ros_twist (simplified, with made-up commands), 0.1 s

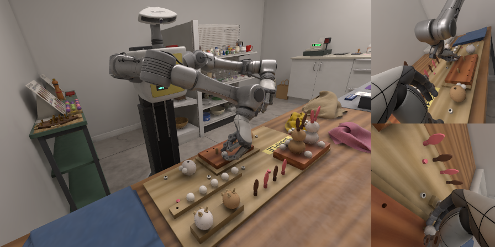R 620 -44 65, -48 -49 -73, 87 -34 -35, 16, tips 16 34 134, 26 66 135, 6 66 136, -11 47 60. L 531 276 138, 1 -26 -97, -71 67 -19, 44, tips 14 -21 134, 26 -81 135, 7 -81 135, -11 -43 72. Base. Camera 1024 -452 441, -79 47 -39, 55 83 -9

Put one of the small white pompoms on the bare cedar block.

right_twist: {linear: {x: 0.002, y: -0.001, z: -0.020}, angular: {x: -0.01, y: -0.08, z: 0.00}}
right_gripper: {position: 0.001}
right_thumb: {thumb_x: 0.000, thumb_y: -0.009, thumb_z: 0.000}
right_index: {index_x: 0.000, index_y: 0.000, index_z: 0.000}
right_middle: {middle_x: 0.000, middle_y: 0.000, middle_z: 0.000}
right_ring: {ring_x: 0.000, ring_y: 0.000, ring_z: 0.000}
left_twist: {linear: {x: 0.000, y: 0.000, z: 0.000}, angular: {x: 0.00, y: 0.00, z: 0.00}}
left_gripper: {position: 0.044}
left_thumb: {thumb_x: 0.000, thumb_y: 0.000, thumb_z: 0.000}
left_index: {index_x: 0.000, index_y: 0.000, index_z: 0.000}
left_middle: {middle_x: 0.000, middle_y: 0.000, middle_z: 0.000}
left_ring: {ring_x: 0.000, ring_y: 0.000, ring_z: 0.000}
cmd_vel: {linear: {x: 0.000, y: 0.000}, angular: {z: 0.00}}
